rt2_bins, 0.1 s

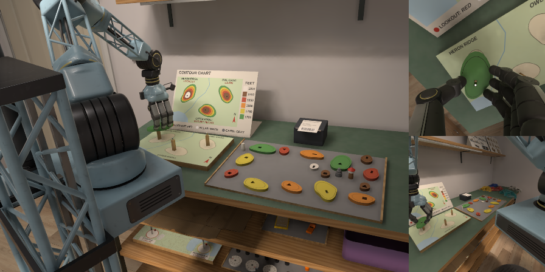R 550 526 108, 1 -1 -100, -20 -98 0, 50, tips 0 -35 176, 30 34 179, 0 38 178, -30 27 178. Base. Camera -219 -661 661, 59 69 -42, 73 -68 -9

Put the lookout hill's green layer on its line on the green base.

0 128 128 122 128 128 128 197 128 128 128 128 128 128 128 128 128 128 128 128 128 128 128
